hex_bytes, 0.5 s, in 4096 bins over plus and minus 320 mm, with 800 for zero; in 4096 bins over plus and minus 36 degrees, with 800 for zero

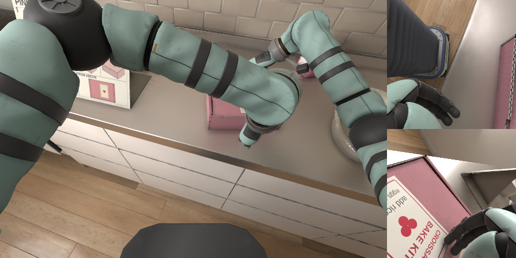R 182 398 462, 0 99 10, -100 -1 4, 35, tips 12 15 105, 18 65 106, 3 61 105. L 163 388 273, 49 62 62, 38 -79 49, 32, tips 13 -17 104, 18 -61 105, 4 -62 105. Base. Head 0 49. Camera 489, 0 82 57, 100 0 0

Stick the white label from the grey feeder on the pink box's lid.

7FE7FF801800800800C1080682C7F88017DB7F98007FD8007FD7D38278008008009A6800800800800800800800800800800800800800800
